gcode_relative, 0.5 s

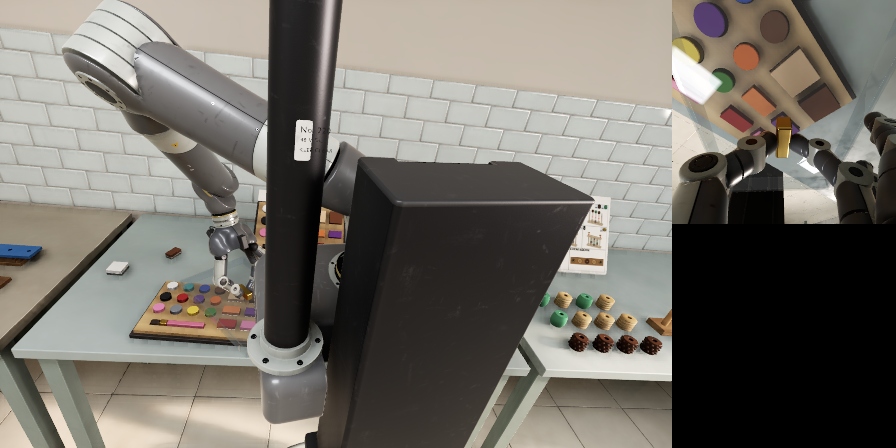R 372 202 96, -23 -21 -95, 55 -83 5, 10, tips 0 -19 175, 30 94 177, 0 15 178, -30 95 176. Base. Camera -347 206 689, 84 -27 -48, -24 -96 11

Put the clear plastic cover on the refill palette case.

G91 G1 X6.0 Y45.3 Z-0.9 A-0.1 B0.1 C20.6 S0.0
